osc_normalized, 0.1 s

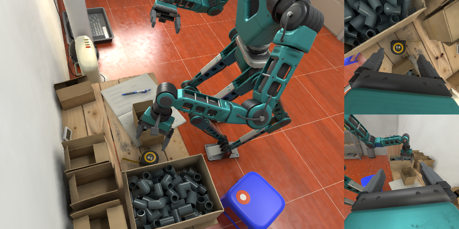R 394 -68 321, 10 99 -7, 96 -8 26, 94. L 503 362 155, 22 19 -96, 83 -54 9, 90. Camera 570 789 918, -17 -56 -81, -98 17 9

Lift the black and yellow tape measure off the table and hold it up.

[0.000, 0.000, 0.000, 0.000, 0.000, 0.000, -1.00, 0.018, 0.016, -0.102, -0.030, 0.055, 0.037, -0.91]
